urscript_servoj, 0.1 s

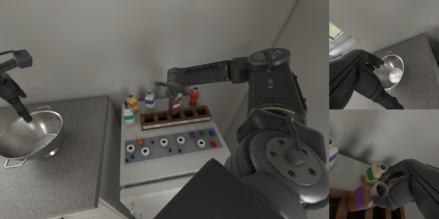R joints 93 73 -116 99 46 -67 100, 506 -477 179, 1 1 -100, 55 -83 0, 23, tips 13 21 105, 21 57 105, 5 57 105, -9 35 47, -18 35 43. L joints 135 23 -116 107 -90 66 -98, 510 31 448, 0 0 -100, -100 0 0, 81, tips 13 10 103, 18 -89 104, 3 -90 105, -11 -90 102, -24 -88 86. Torso joints 872. Base. Head -42 47. Camera 114 -56 692, 51 -45 -73, -67 -75 0
servoj([1.6164, 1.2701, -2.0284, 1.7269, 0.8088, -1.1663, 1.7429]) # right
rq_move(181) # right
set_thumb([0.013, 0.021, 0.105]) # right
set_index([0.021, 0.057, 0.105]) # right
set_middle([0.005, 0.057, 0.105]) # right
set_ring([-0.009, 0.035, 0.047]) # right
set_little([-0.018, 0.035, 0.043]) # right
servoj([2.3492, 0.4023, -2.0167, 1.8636, -1.5638, 1.1604, -1.7086]) # left
rq_move(0) # left
set_thumb([0.013, 0.010, 0.103]) # left
set_index([0.018, -0.089, 0.104]) # left
set_middle([0.003, -0.090, 0.105]) # left
set_ring([-0.011, -0.090, 0.102]) # left
set_little([-0.024, -0.088, 0.086]) # left
set_torso([0.872])
set_base([0.000, 0.000, 0.0000])
set_head([-0.7278, 0.8194])

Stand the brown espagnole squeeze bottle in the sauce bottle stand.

servoj([1.6174, 1.2474, -2.0304, 1.7551, 0.8464, -1.3405, 1.9534]) # right
rq_move(228) # right
set_thumb([0.015, 0.039, 0.100]) # right
set_index([0.019, 0.047, 0.102]) # right
set_middle([0.005, 0.047, 0.102]) # right
set_ring([-0.009, 0.036, 0.047]) # right
set_little([-0.018, 0.035, 0.042]) # right
set_head([-0.7263, 0.8176])
